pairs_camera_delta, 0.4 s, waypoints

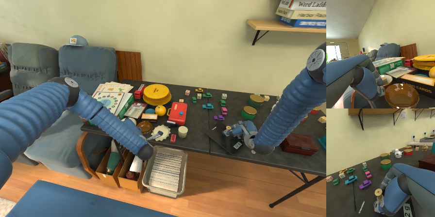R 441 142 925, -37 20 91, 83 -37 42, 30, tips 27 36 198, 27 114 199, 11 70 120, -18 64 106. L -208 134 945, -13 16 98, 73 69 -2, 0, tips 26 -57 198, 29 -93 200, 11 -70 119, -19 -65 106. Camera 764, 0 -75 -66

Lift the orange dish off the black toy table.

R: position x=-2 y=+1 z=+1 rotation rx=+0.6 ry=-0.4 rz=+0.0 grip=-1 thumb thumb_x=+0 thumb_y=+0 thumb_z=+0 index index_x=+0 index_y=+0 index_z=+0 middle middle_x=+0 middle_y=+0 middle_z=-1 ring ring_x=+0 ring_y=+0 ring_z=+0 | L: position x=+0 y=+3 z=+8 rotation rx=-0.1 ry=+0.2 rz=+0.0 thumb thumb_x=+0 thumb_y=+1 thumb_z=+0 index index_x=-1 index_y=+0 index_z=+0 middle middle_x=+0 middle_y=+0 middle_z=+0 ring ring_x=+0 ring_y=+0 ring_z=+0
